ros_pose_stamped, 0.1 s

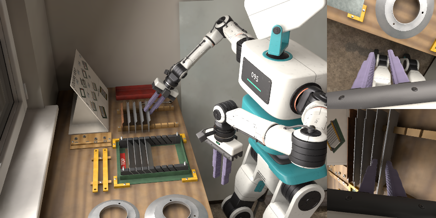R 389 -564 58, 59 -11 -80, -79 14 -60, 20. L 341 180 218, -1 0 -100, 30 -95 0, 31. Base. Camera 837 1142 1135, -25 -82 -52, -95 30 -1
right_pose: {position: {x: 0.3887, y: -0.5638, z: 0.0576}, orientation: {x: -0.607, y: 0.728, z: -0.245, w: 0.202}}
right_gripper: {position: 0.0201}
left_pose: {position: {x: 0.3410, y: 0.1798, z: 0.2182}, orientation: {x: 0.989, y: 0.150, z: -0.003, w: 0.002}}
left_gripper: {position: 0.0307}
base: {forward: 0.0000, left: 0.0000, turn_left: 0.000}

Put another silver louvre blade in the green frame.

right_pose: {position: {x: 0.3890, y: -0.5647, z: 0.0577}, orientation: {x: -0.607, y: 0.729, z: -0.245, w: 0.202}}
right_gripper: {position: 0.0001}
